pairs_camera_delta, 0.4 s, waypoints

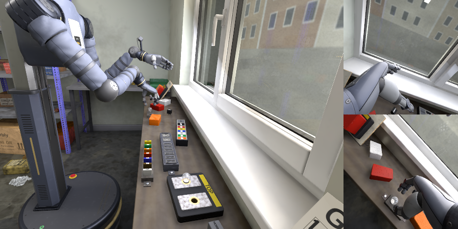R -133 -67 1126, -4 94 33, 93 -8 36, 39, tips 15 20 124, 23 74 125, 6 74 125, -10 40 66, -21 39 60. L -50 -293 1105, 51 72 -48, -83 25 -50, 96, tips 15 12 123, 21 -106 124, 4 -106 125, -13 -107 122, -28 -104 102. Camera 376, 5 -95 -32

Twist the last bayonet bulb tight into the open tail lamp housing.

R: position x=-2 y=+21 z=+5 rotation rx=-0.5 ry=-0.2 rz=+0.5 grip=-9 thumb thumb_x=+0 thumb_y=+5 thumb_z=+1 index index_x=+0 index_y=-5 index_z=+1 middle middle_x=+0 middle_y=-7 middle_z=+0 ring ring_x=+0 ring_y=+0 ring_z=-1 little little_x=+0 little_y=+0 little_z=+0 | L: position x=+0 y=+0 z=+0
